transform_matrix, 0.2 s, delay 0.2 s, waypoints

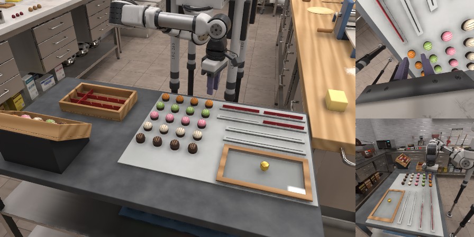R 547 166 100, 0 -1 -100, 98 -18 0, 32. Base. Camera 1404 371 603, -75 -30 -59, -37 93 0
matrix: 0.181 0.984 -0.001 0.547 0.983 -0.181 -0.013 0.166 -0.013 0.002 -1.000 0.100; gripper: 0.032
base: 0.000 0.000 0.000

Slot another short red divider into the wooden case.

matrix: -0.075 0.997 0.001 0.521 0.997 0.075 -0.011 0.258 -0.011 0.000 -1.000 0.085
